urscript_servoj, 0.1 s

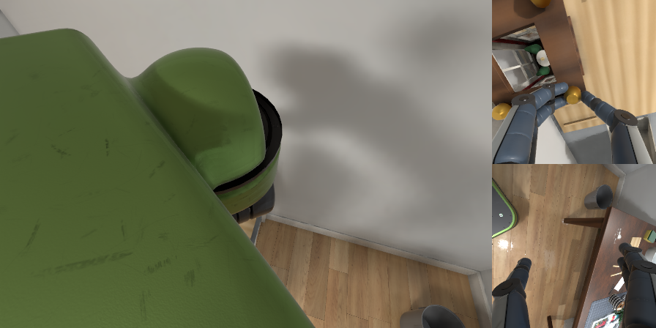R joints 21 -21 111 0 -105 -1, 339 -316 111, 40 -15 -90, 85 -31 43, 126, tips 0 -75 146, 12 74 147, -12 74 147. L joints 89 44 42 -34 -102 -66, 33 821 209, 3 2 -100, -90 -44 -3, 18, tips 0 18 145, 12 -17 147, -12 -17 146. Torso joints 842. Base. Head 68 55. Camera 58 71 998, 22 53 -82, 93 -38 0
servoj([0.3622, -0.3615, 1.9324, -0.0005, -1.8285, -0.0114]) # right
rq_move(0) # right
set_thumb([0.000, -0.075, 0.146]) # right
set_index([0.012, 0.074, 0.147]) # right
set_middle([-0.012, 0.074, 0.147]) # right
servoj([1.5546, 0.7642, 0.7311, -0.6005, -1.7889, -1.1437]) # left
rq_move(219) # left
set_thumb([0.000, 0.018, 0.145]) # left
set_index([0.012, -0.017, 0.147]) # left
set_middle([-0.012, -0.017, 0.146]) # left
set_torso([0.842])
set_base([0.000, 0.000, 0.0000])
set_head([1.1813, 0.9522])

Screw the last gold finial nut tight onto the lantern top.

servoj([0.3636, -0.3609, 1.9316, -0.0006, -1.8283, -0.0128]) # right
servoj([1.5481, 0.6515, 0.9398, -0.6653, -1.6358, -1.5150]) # left
rq_move(250) # left
set_thumb([0.000, 0.010, 0.142]) # left
set_index([0.012, -0.011, 0.144]) # left
set_middle([-0.012, -0.012, 0.144]) # left
set_base([0.000, 0.000, -0.0003])
